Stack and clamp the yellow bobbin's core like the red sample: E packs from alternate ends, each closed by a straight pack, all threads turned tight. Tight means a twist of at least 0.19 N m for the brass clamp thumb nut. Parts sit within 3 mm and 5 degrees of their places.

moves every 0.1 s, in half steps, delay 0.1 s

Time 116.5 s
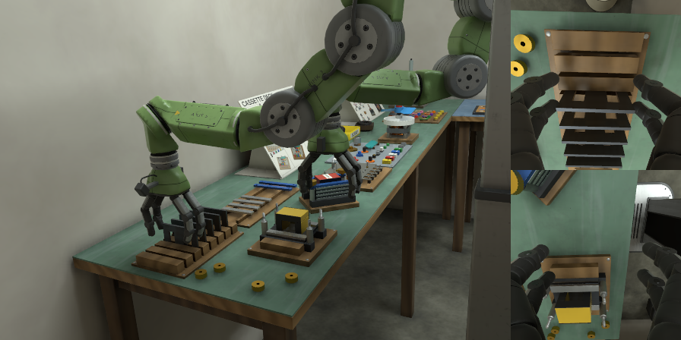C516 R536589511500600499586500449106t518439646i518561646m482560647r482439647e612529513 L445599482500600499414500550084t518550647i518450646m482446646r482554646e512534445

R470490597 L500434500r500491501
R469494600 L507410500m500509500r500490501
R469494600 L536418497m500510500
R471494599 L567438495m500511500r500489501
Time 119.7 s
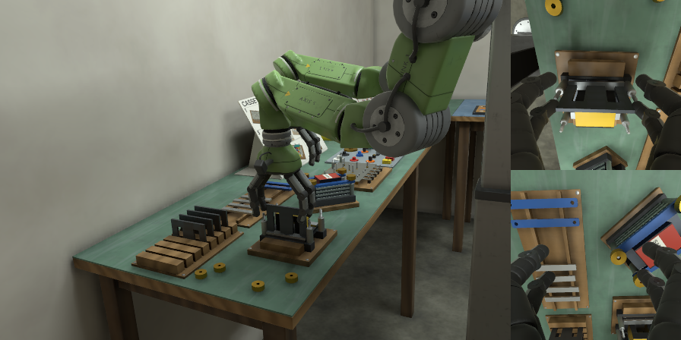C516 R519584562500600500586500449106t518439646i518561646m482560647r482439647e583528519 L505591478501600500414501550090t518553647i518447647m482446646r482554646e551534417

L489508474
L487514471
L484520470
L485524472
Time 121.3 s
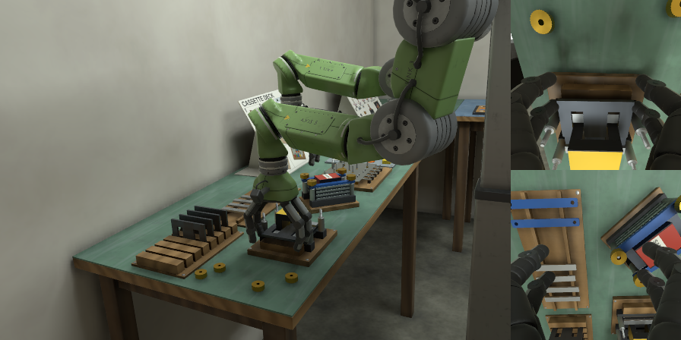C516 R519584562500600500586500449106t518439646i518561646m482560647r482439647e583528519 L502604473500600500414501550090t518553647i518447647m482446646r482554646e553537416

L502500503m500503502r500497502
Lm500502502r500499502
L502500499m500501501r500500501
Lm500500501r500501500
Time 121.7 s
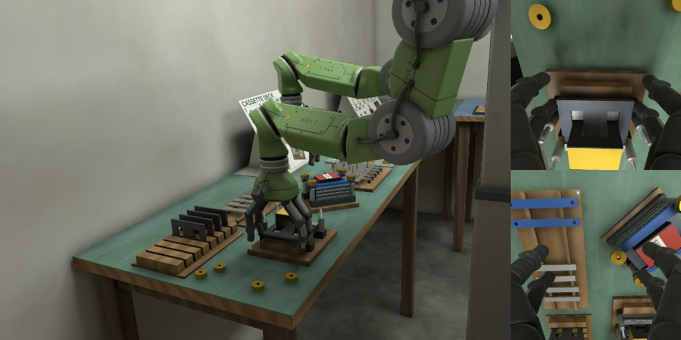C516 R519584562500600500586500449106t518439646i518561646m482560647r482439647e583528519 L503604474501600500414501550105t518561647i518440647m482445648r482555648e553537416

Lm500499500r500501500
Lm500498499r500502499
Lm500496499r500504499
Lm500495499r500505499
Lm500496499r500504499
L501498497
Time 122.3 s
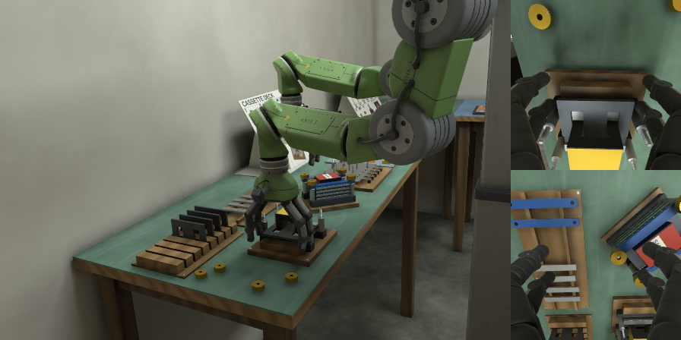C516 R519584562500600500586500449106t518439646i518561646m482560647r482439647e583528519 L503604474501600500414501550105t518561647i518440647m482441647r482559647e553537416

hold
L502498499
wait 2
L500482496e502502499
L497462495e502498499
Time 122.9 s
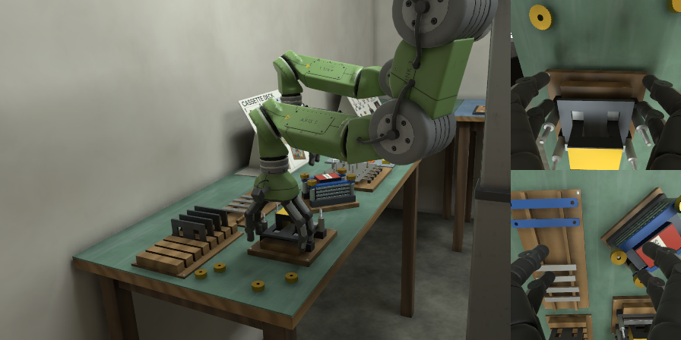C516 R519584562500600500586500449106t518439646i518561646m482560647r482439647e583528519 L503604474501600500414501550105t518561647i518440647m482439647r482561647e553537416

L490438499e497494507
L482424509
L469444537
L459474567
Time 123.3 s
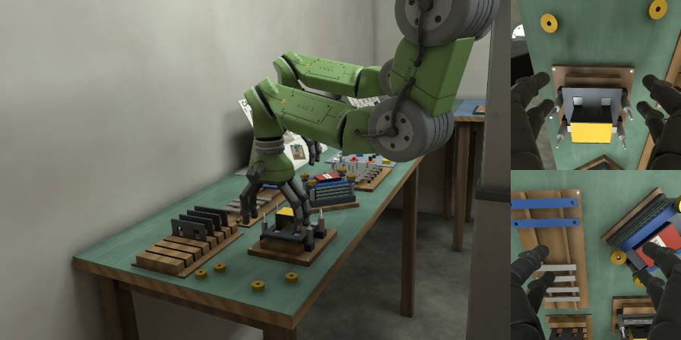C516 R519584562500600500586500449106t518439646i518561646m482560647r482439647e583528519 L500591474500600501414500550106t518561647i518439647m482439647r482561647e552535417

L454492583
L455498588
L458500586501500502500
L463500585
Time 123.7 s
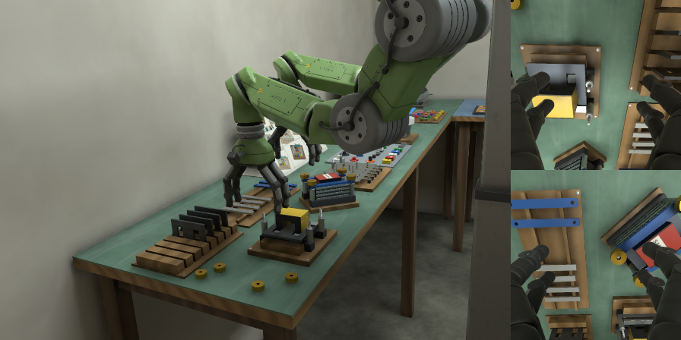C516 R519584562500600500586500449106t518439646i518561646m482560647r482439647e583528519 L490588491501600500414501550106t518561647i518439647m482439647r482561647e539535432

L474502588
L483506592
L488508593
L487512592
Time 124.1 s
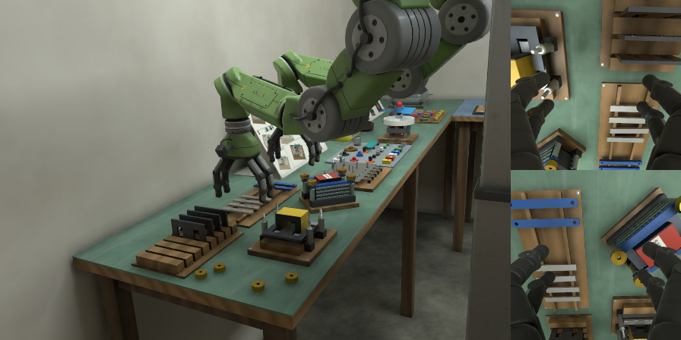C516 R519584562500600500586500449106t518439646i518561646m482560647r482439647e583528519 L484589511501600499414501550106t518561647i518439647m482439647r482561647e528533448

L481524586
L474536574
R501498497 L471544548
L471542525
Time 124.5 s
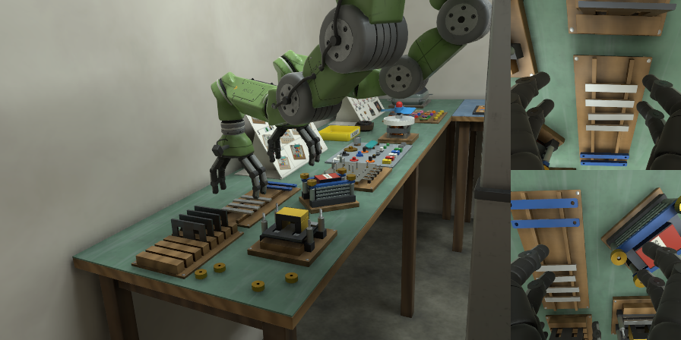C516 R519584562500600500586500449106t518439646i518561646m482560647r482439647e583528519 L479595530501600499414501550106t518561647i518439647m482439647r482561647e520528465

L483526506
hold
hold
hold
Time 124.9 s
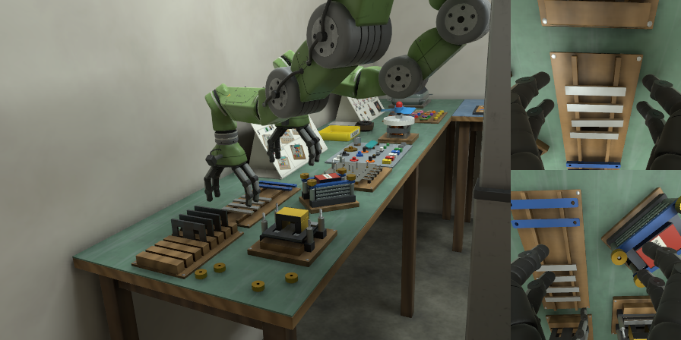C516 R519584562500600500586500449106t518439646i518561646m482560647r482439647e583528519 L475600533500600500414501550106t518561647i518439647m482439647r482561647e516526469

L501522497
L499544498
L499544498
L501532497t500496500i500503500m500502500r500498500
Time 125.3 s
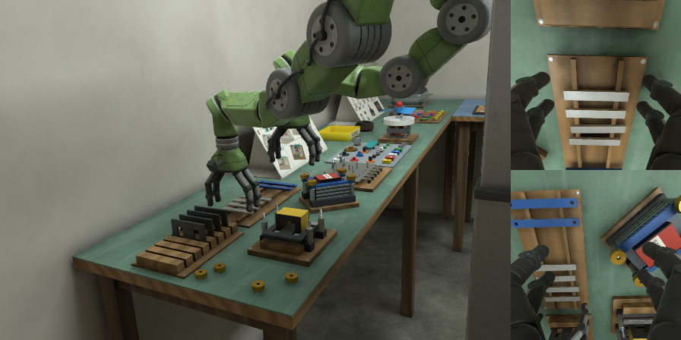C516 R519584562500600500586500449106t518439646i518561646m482560647r482439647e583528519 L475605533500600500414500550106t518561647i518439647m482439647r482561647e516527470

L502520496t500493500i500505500m500505500r500495500
L503508498t500494500i500505500
Lt500497500i500505500m500505500r500495500
L501498497i500505500m500505500r500495500
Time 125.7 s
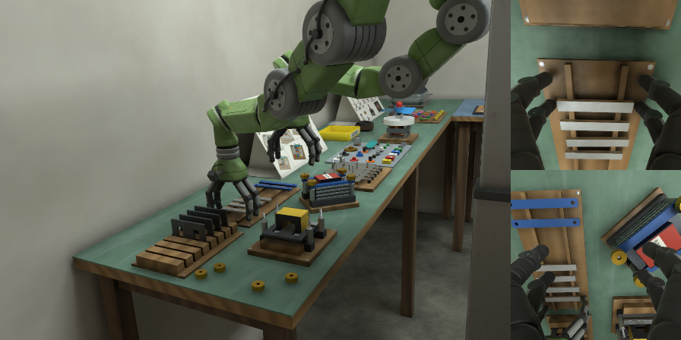C516 R519584562500600500586500449106t518439646i518561646m482560647r482439647e583528519 L475610533500600500414500550096t518555647i518443647m482443647r482557647e515527470

hold
Lt500498500i500502500m500500499r500499500
Lt500501500i500502500m500502500r500498500
Lt500494501i500512501m500513501r500487501
